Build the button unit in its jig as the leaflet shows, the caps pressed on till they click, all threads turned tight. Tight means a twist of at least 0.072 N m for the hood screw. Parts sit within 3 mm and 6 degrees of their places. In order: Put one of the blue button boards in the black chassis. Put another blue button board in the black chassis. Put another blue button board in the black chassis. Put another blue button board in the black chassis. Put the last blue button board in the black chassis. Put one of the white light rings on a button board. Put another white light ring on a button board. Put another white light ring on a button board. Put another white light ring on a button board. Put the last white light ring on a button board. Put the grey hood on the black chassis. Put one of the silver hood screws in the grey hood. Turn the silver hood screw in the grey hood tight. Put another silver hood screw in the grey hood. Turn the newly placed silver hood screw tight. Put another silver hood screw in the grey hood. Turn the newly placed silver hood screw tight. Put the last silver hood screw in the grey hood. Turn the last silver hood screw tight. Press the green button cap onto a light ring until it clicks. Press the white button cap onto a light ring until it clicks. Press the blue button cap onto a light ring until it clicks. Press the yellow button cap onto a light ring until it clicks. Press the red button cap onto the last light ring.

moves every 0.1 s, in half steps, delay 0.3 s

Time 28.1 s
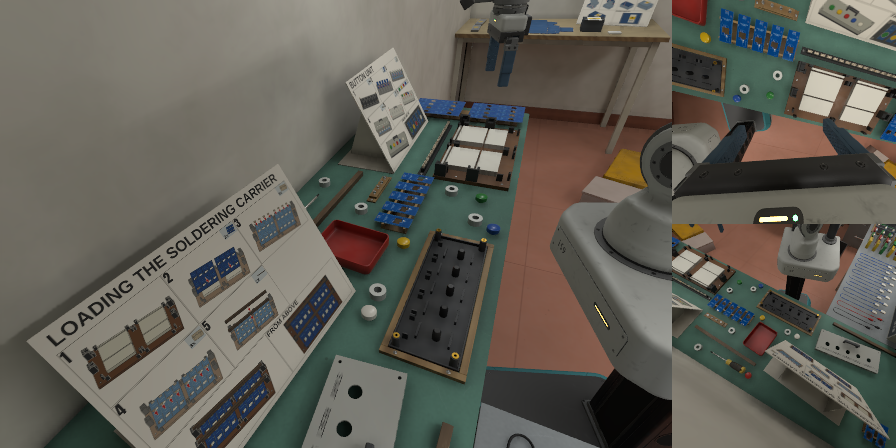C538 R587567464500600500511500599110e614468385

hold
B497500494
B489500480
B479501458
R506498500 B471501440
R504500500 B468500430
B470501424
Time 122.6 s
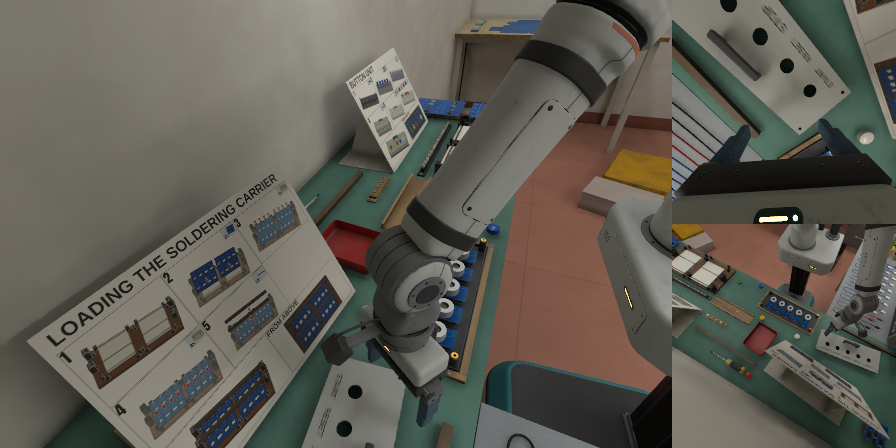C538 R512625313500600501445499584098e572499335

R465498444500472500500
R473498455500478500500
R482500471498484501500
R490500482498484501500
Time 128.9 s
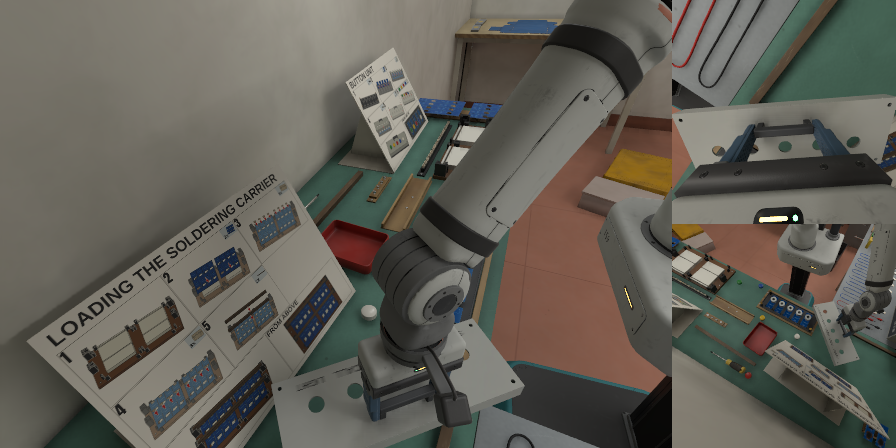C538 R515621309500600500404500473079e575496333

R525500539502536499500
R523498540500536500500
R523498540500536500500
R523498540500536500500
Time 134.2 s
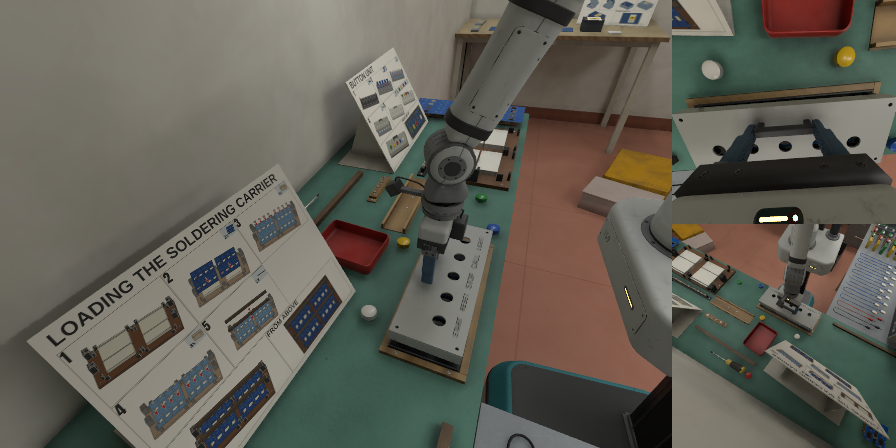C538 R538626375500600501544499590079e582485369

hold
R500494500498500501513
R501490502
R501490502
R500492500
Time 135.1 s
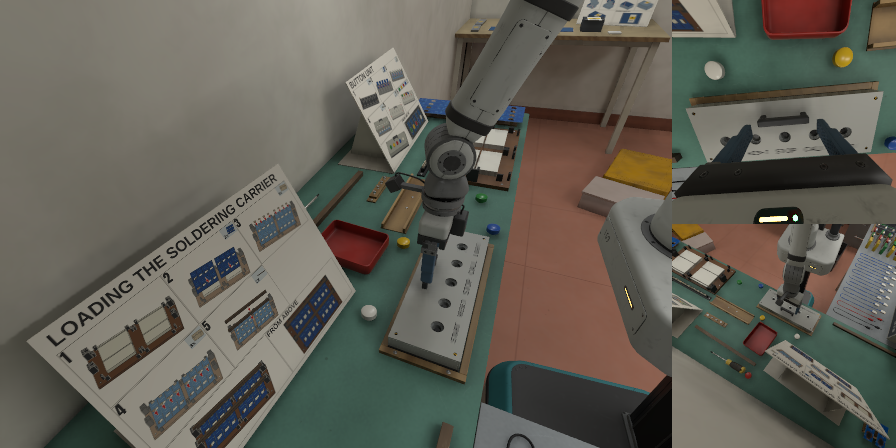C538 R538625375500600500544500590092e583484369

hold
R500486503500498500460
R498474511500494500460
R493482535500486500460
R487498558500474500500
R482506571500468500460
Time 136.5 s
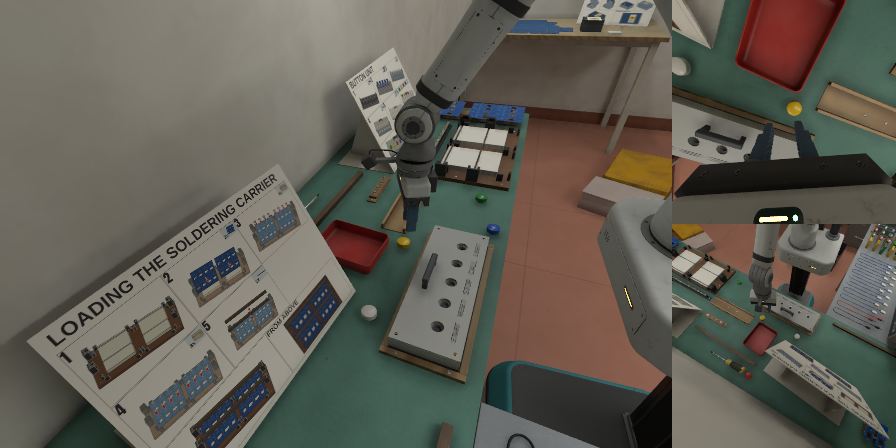C538 R531623406500600500497500600025e582488384

R482504579500466500500
R481506577500464500500
R481506577501464502500
R481506577501464502500
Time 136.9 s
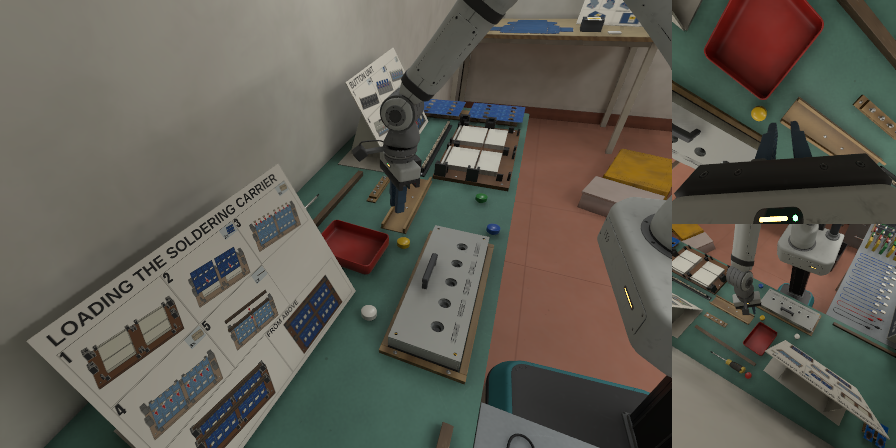C538 R527624423500600500470500596018e580494393

R482506579500464500500
R482506579502464499500
R482504576503466500500
R482504569501470502500
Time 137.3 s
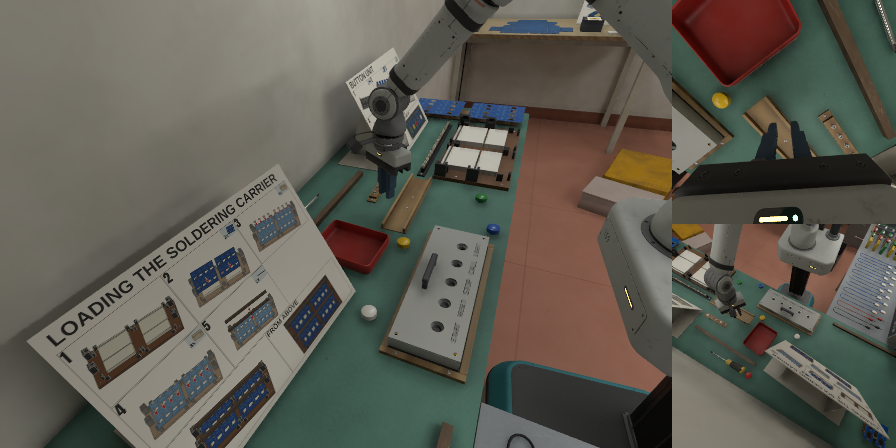C538 R522626440500600499445500584018e578501403

R485508559501472502500
R490520541500480500500
R494528523500490500500
R498526511
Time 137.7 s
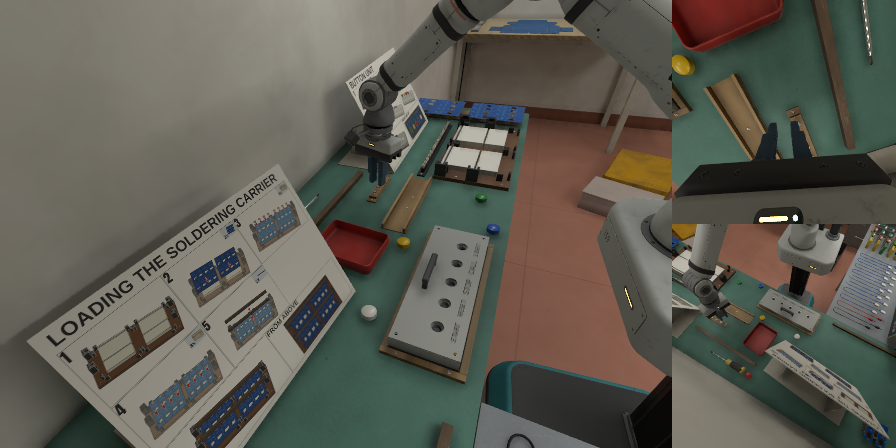C538 R519627456500600499426500568018e576509411

R500518503
R500510500
hold
hold
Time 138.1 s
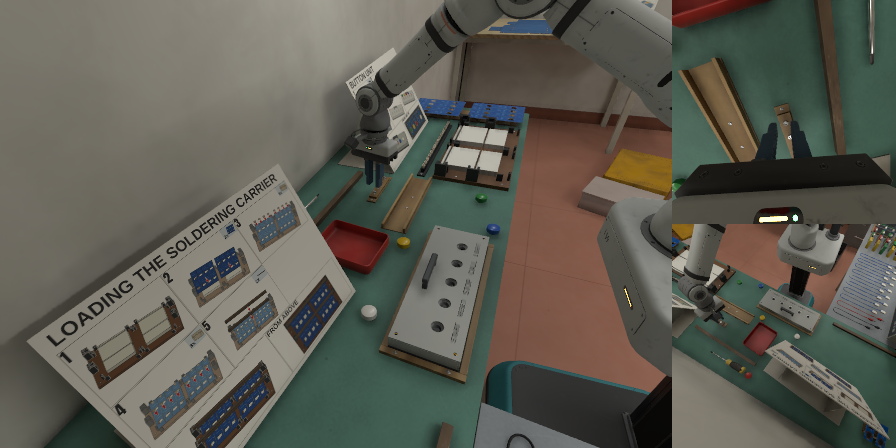C538 R517632461500600499422500562018e574515415

hold
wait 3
R501512504
R500526507
R500528507
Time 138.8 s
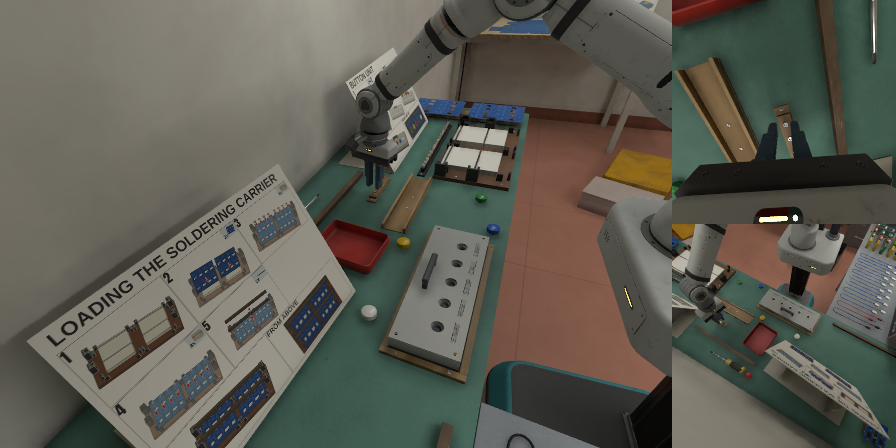C538 R517633461500600499422500562018e574516415

R500518503
R502510499
hold
hold
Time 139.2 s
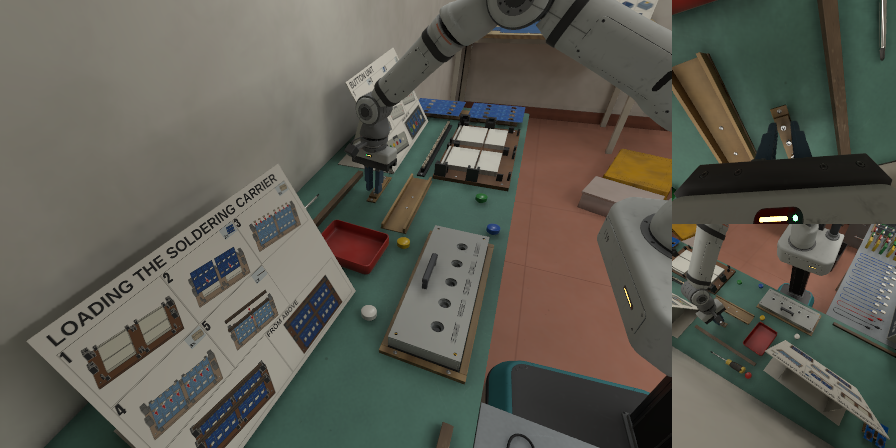C538 R517638462500600499422500562018e573519417

R500498500502498499482
hold
R500498500500500500500
hold
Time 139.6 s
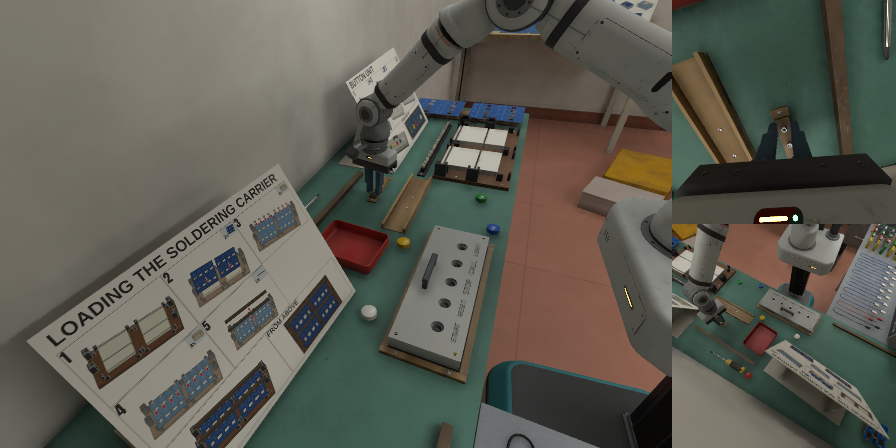C538 R518639462500600500422500562018e573520417

R500500500
hold
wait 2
R500482500
R500462497
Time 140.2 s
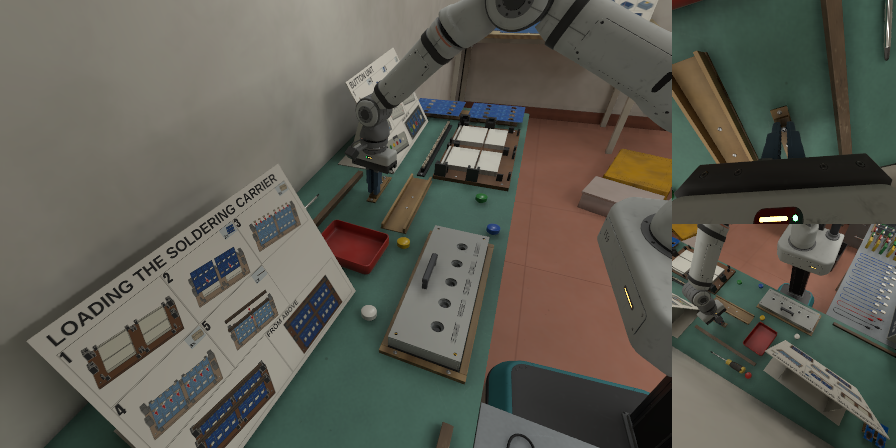C538 R517639462500600500421500562008e573520417

R500442486501498502500
R501436470500492500500
R500452448500480500500
R501476431500470500500
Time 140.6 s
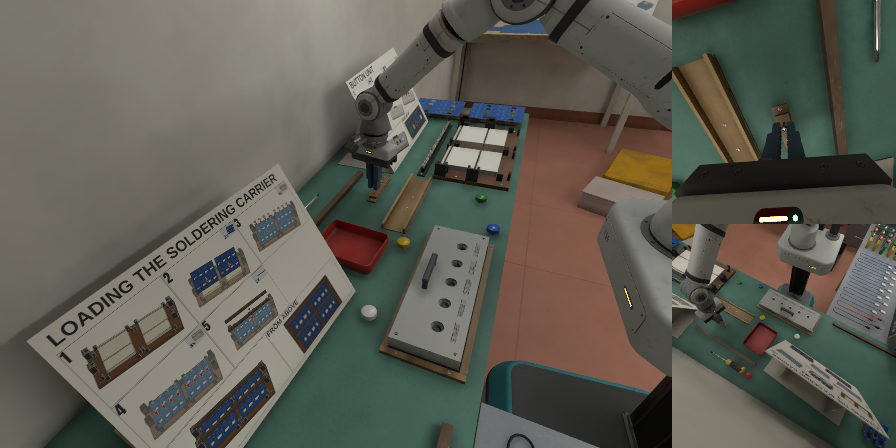C538 R517634461500600500421500562008e574517416

R499492418499466498500
R499498412499464498500
R498500411500464500500
R498498411500464500500
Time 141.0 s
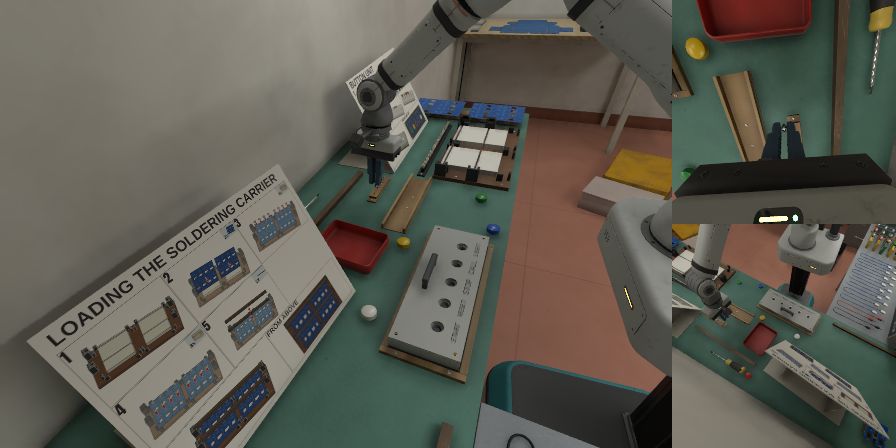C538 R517625449500600500412499547008e576507409

R500498410500464500500
R500500410498464501500
R500500410497464500500
R503500410499464498500
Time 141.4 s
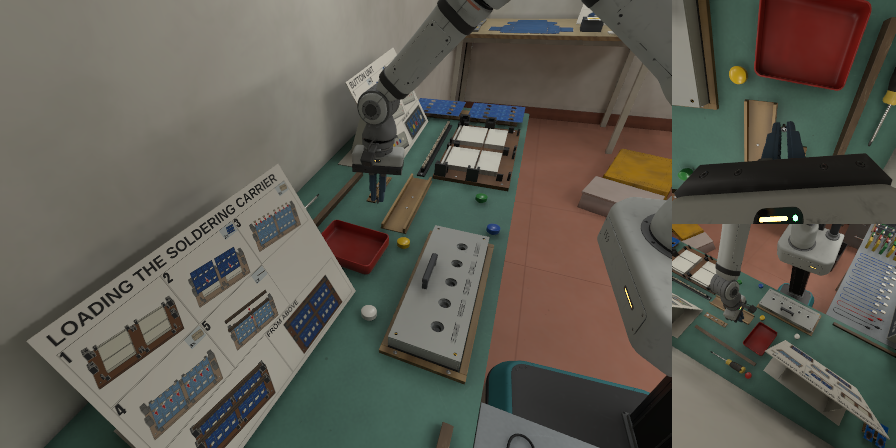C538 R517625430500600501402500522008e575501399

R506500411500466500500
R509498413500466500500
R512498413500464500500
R514500412498464501500
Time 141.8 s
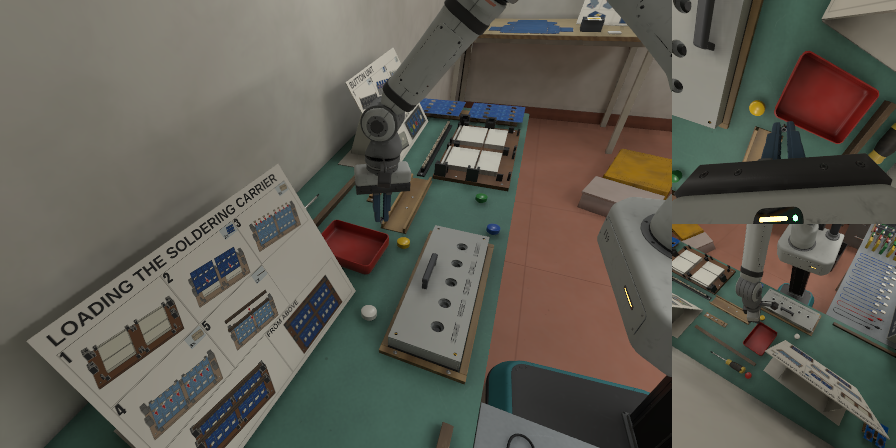C538 R517625410500600500400500494008e575497388

R517500412498464501500
R521500415500464500500
R523500415500466500500
R525500414499466498500
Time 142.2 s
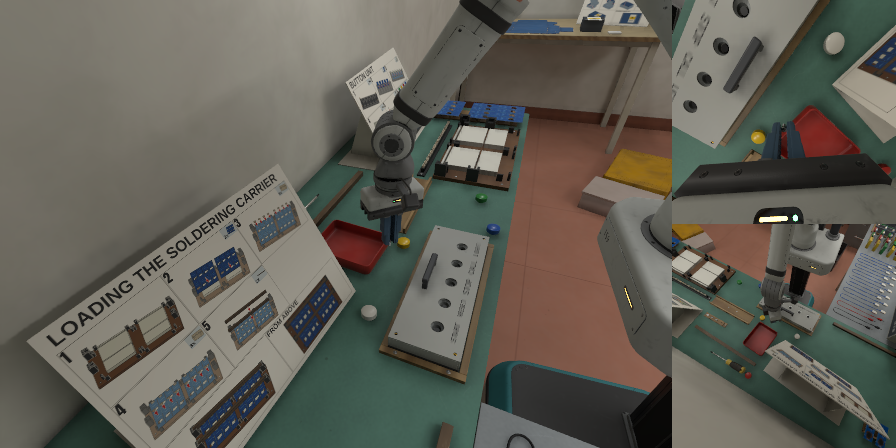C538 R520625390499600500405500468008e575492378

R528498414499464498500
R531500415499464498500
R532500417498464501500
R532500417498464501500
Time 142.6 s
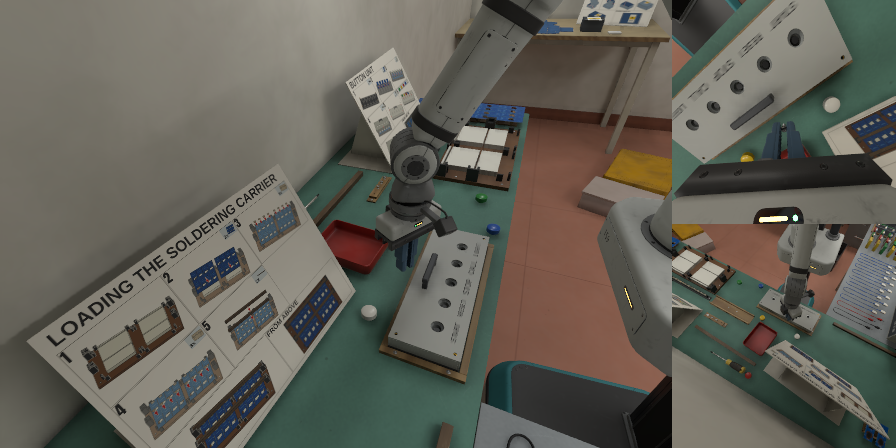C538 R525625372500600500418500443008e577489368

R532500417500466500500
R531500415500466500500
R531498419499466498500
R529500426499468498500
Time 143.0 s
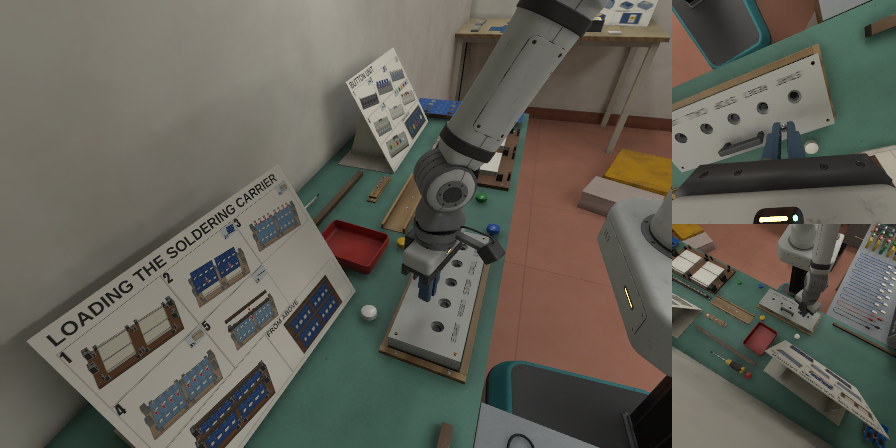C538 R532625353500600500436500423008e580487358

R522506441500474500500
R516512460498482501500
R508516480
R503518493499494498500
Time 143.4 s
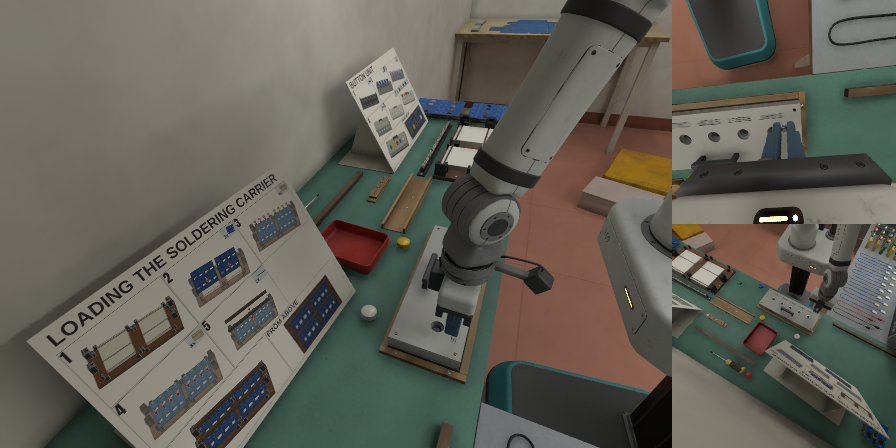C538 R539625336500600501457500410008e583485348

R499510498500476500500
R498502501500456500500
R501500502500446500500
R501500502500448500500
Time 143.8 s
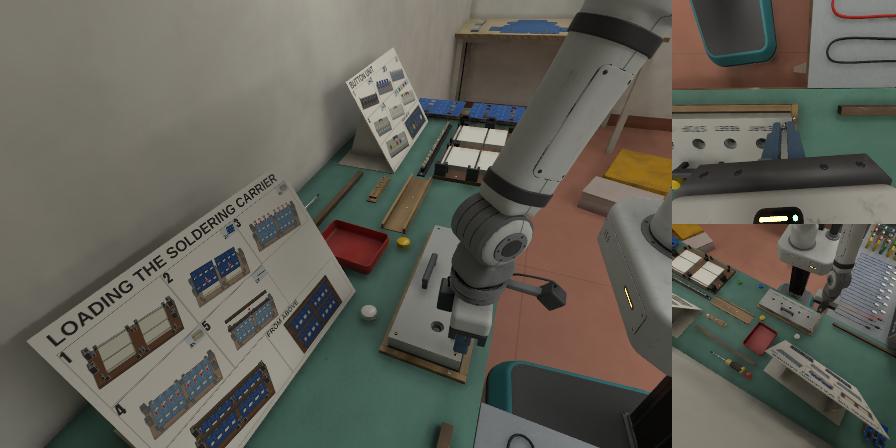C538 R540629332500600500466500406008e582487344

R500500500500468500500
hold
hold
hold
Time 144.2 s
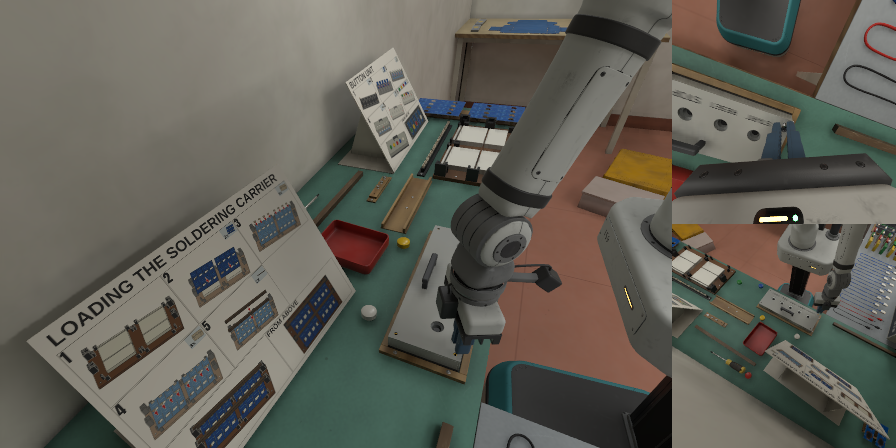C538 R540629332500600500502500400008e582487344

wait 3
R500500500
R499502498
R497504500
R497504500
R497506500
R499508498
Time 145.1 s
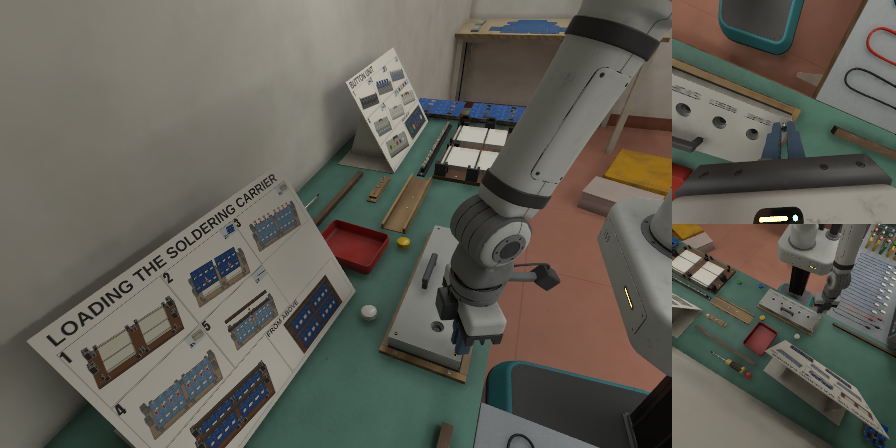C538 R540629332500600500504500400008e581487344

R500510500
R500508500
R500508500
R500510500
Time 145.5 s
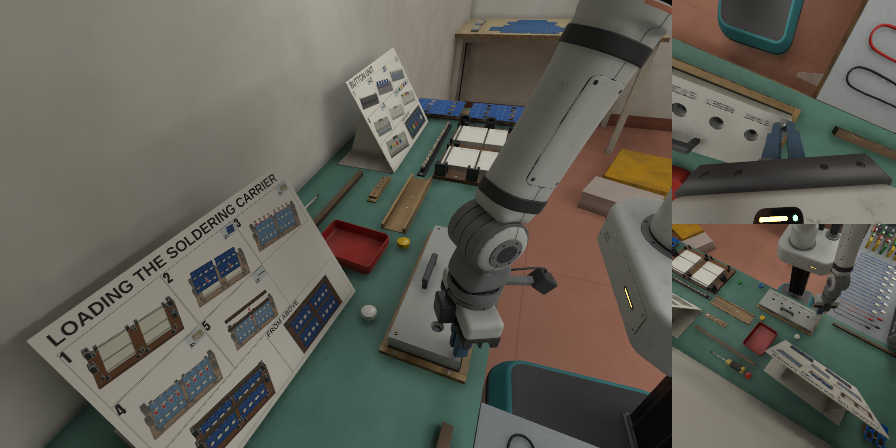C538 R539631332500600500504500400008e580488343

R500510500
hold
R500500500
hold
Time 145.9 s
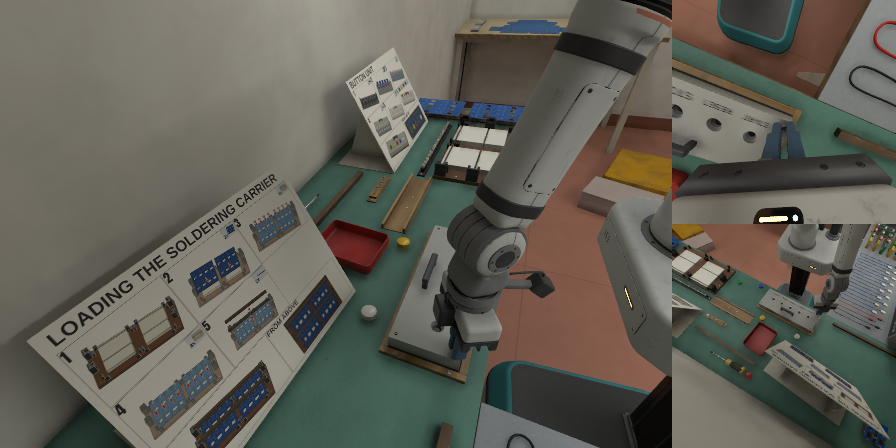C538 R539633332500600500504500400008e579490343

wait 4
R502500499500546500500
R502500499500592500500
R502500499500606500500
R500500500500608500500
R500500500499610498500
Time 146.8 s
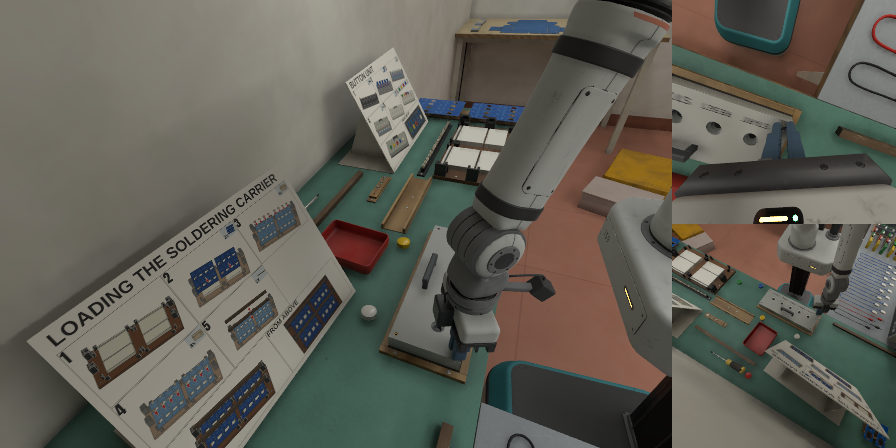C538 R539633332500600500490500401008e578490343

R501500502499610498500
R501500502500608500500
R501500502500608500500
R501500502500608500500
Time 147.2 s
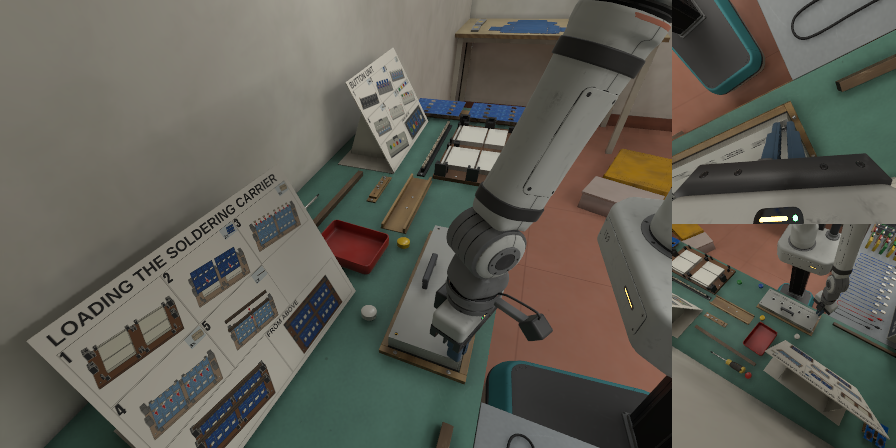C538 R539633332500600500420500440008e578490343

R503500500500610500500
R503500500500610500500
R503500500500608500500
R501500502499608498500
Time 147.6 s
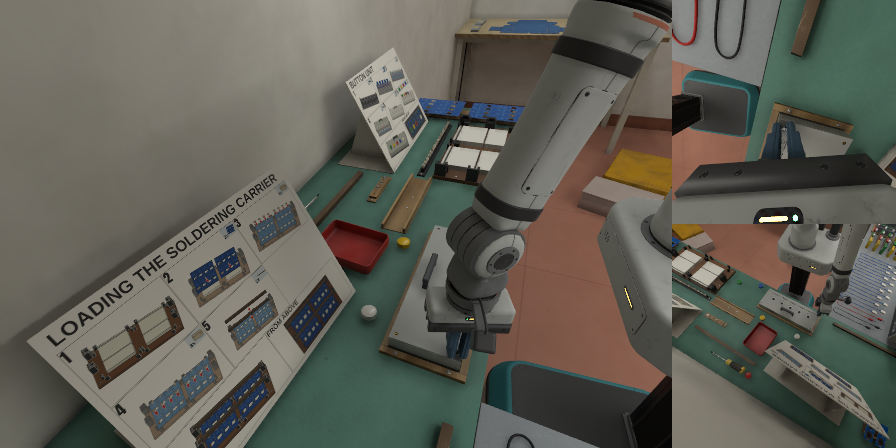C538 R539633332500600500402500517008e578490343

R501500502499608498500
R503500500500610500500
R503500500500610500500
R503500500499608498500
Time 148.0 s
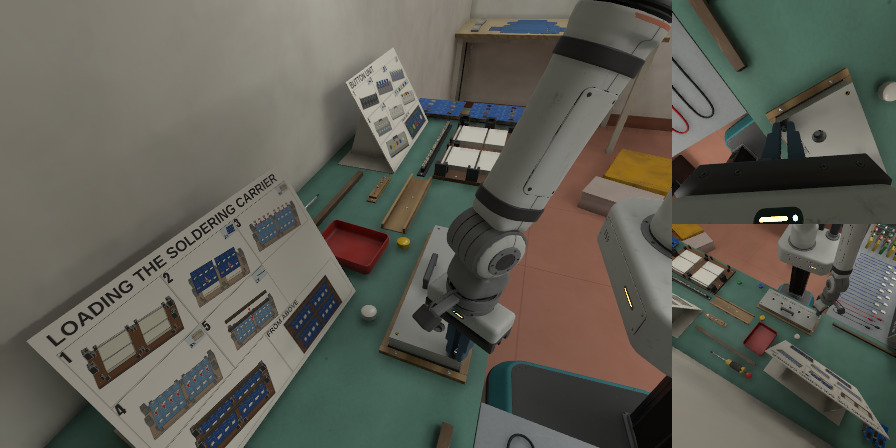C538 R539633332500600500446500584008e578490343

R502500499499608498500
R502500499500610500500
R502500499500610500500
R502500499498608501500
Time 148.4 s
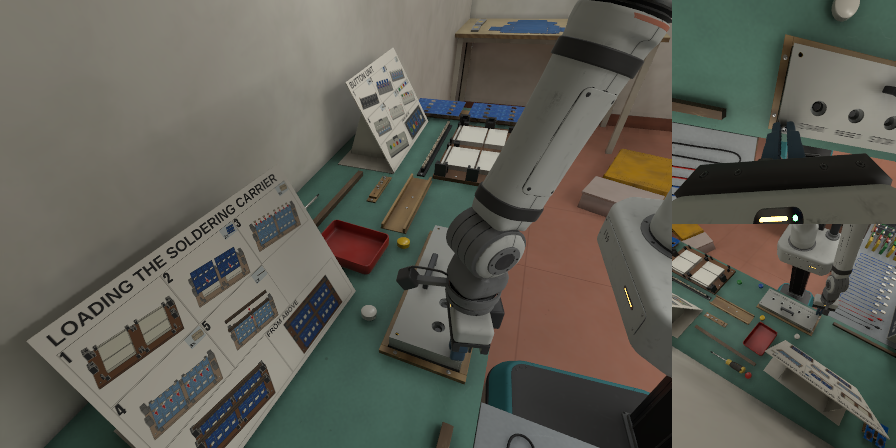C538 R539633332500600500526500597008e578490343

R502500499498608501500
R500500497498608501500
R500500497498608501500
R500500497498610501500
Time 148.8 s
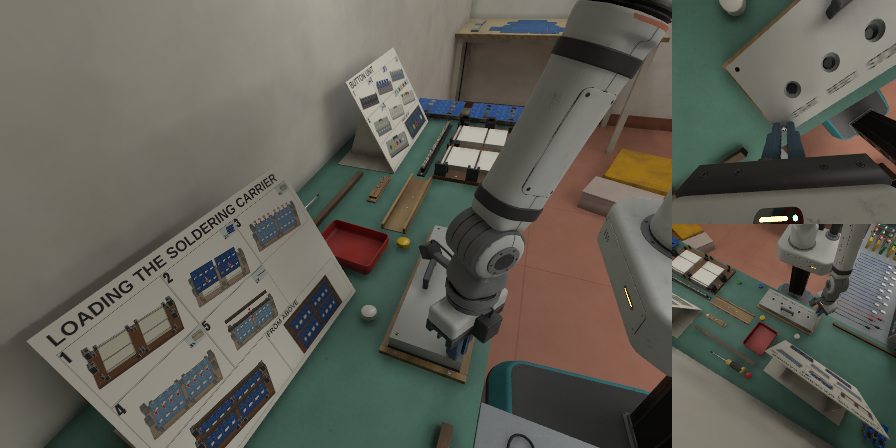C538 R539633332500600501589500546008e578490343

R500500497498610501500
R500500497498608501500
R499500498500600500510
R499504498500564500505
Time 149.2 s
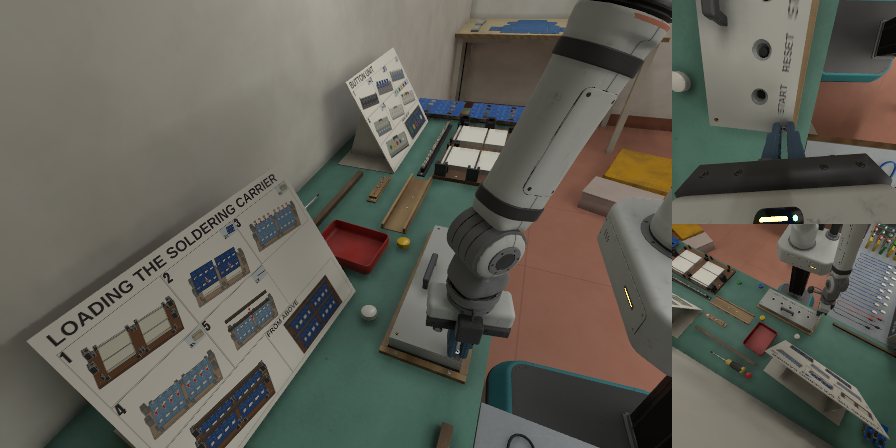C538 R539633332500600501594500466008e578490343

R499508498498522501509
R499508498
hold
R500502500500500500500
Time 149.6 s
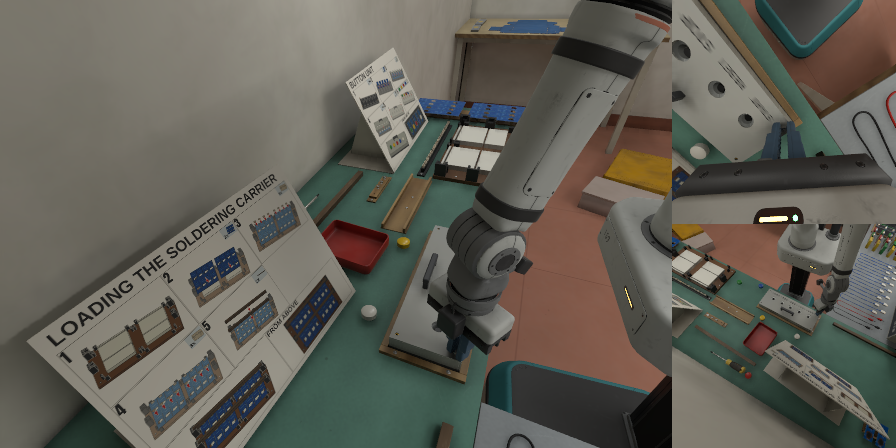C538 R539633332500600501552501414013e578490343

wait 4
R500500500
R500496500500492500500
R500496500500454500500
R500498500500414500500
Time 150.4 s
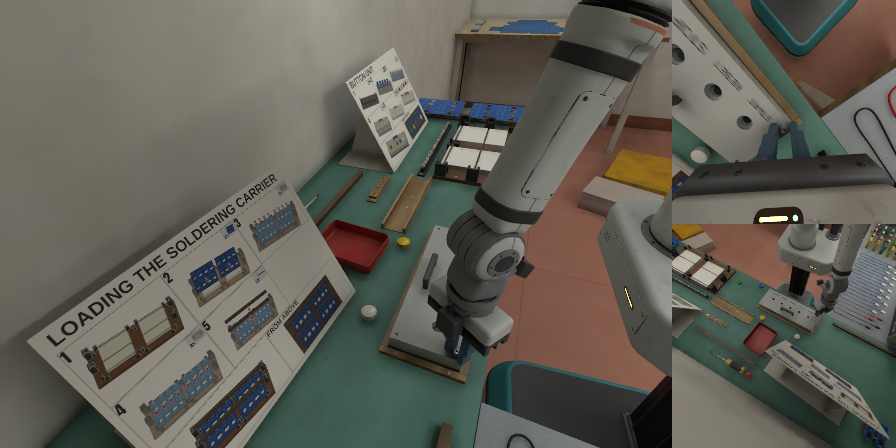C538 R539634332500600500551500414017e578491343

R500500500500394500500
R500500500500392500500
R501498502500392500500
R501498502500392500500
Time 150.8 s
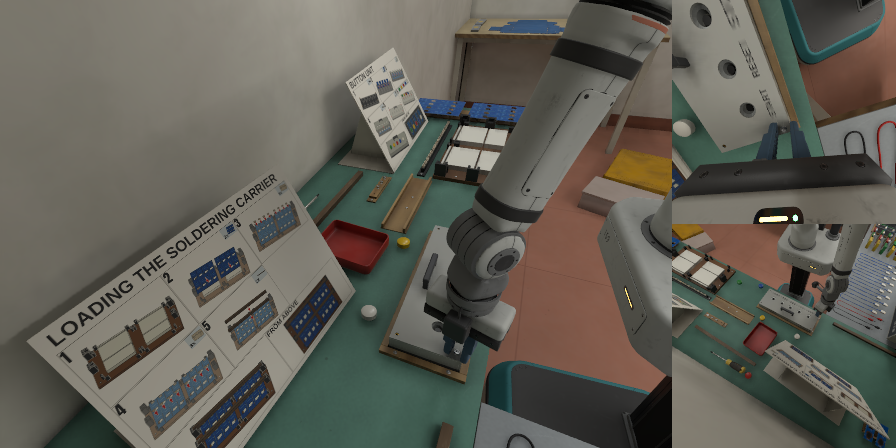C538 R539633332500600500582500443017e578490343

R500500500500390500500
R502500499500390500500
R502500499500392500500
R500500500501392502500
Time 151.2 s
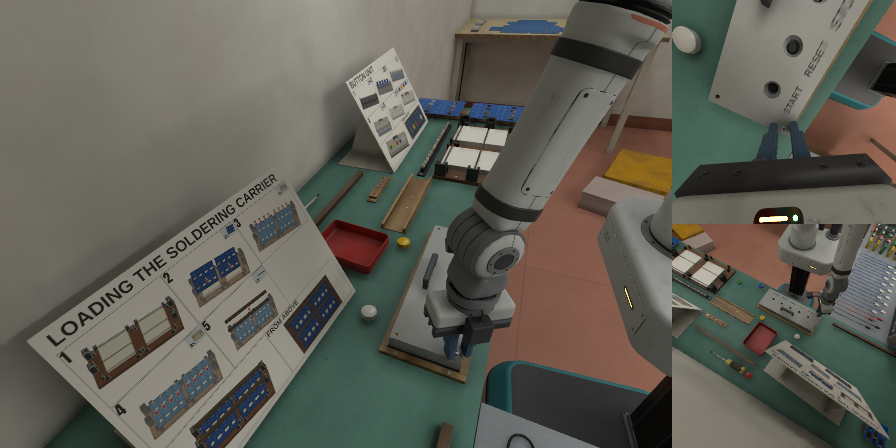C538 R539633332500600500598500522017e578490343

R500500500501392502500
R500500500502392499500
R500500500502392499500
R500500500500390500500
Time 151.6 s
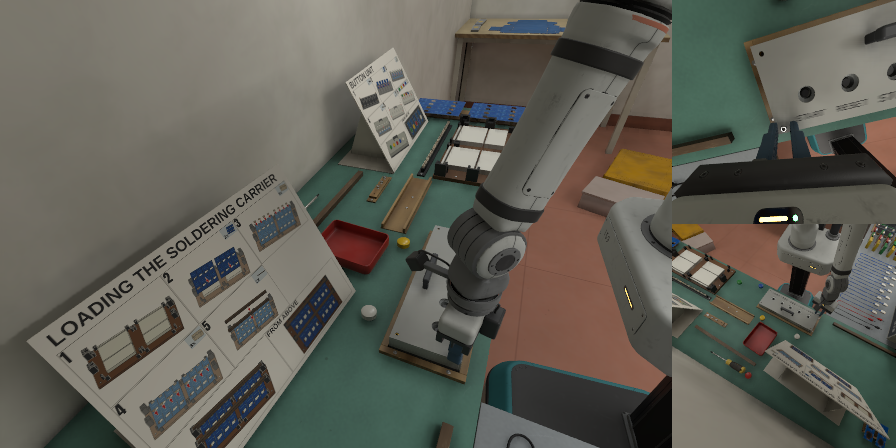C538 R539633332499600500550500587017e578490343

R500498500500390500500
R500498500500392500500
R500500500500392500500
R500500500500392500500
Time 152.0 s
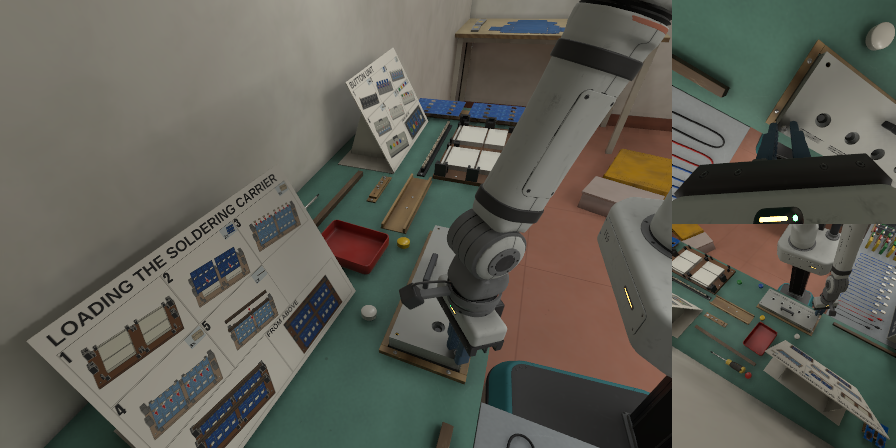C538 R539633332500600500470500595017e578490343

R500500500500392500500
R500500500501392502500
R501500502501392502500
R500500500502392499500
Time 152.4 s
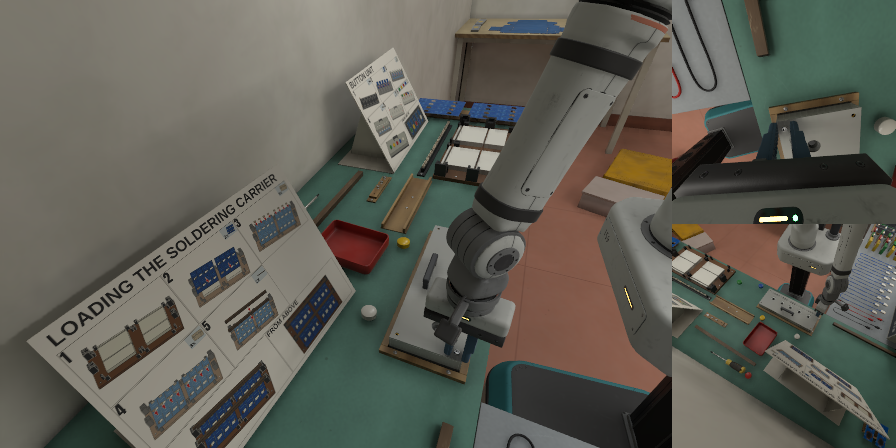C538 R539633332500600500410500543017e578490343

R500500500502392499500
R500500500500390500500
R500498500500390500500
R500498500500392500500
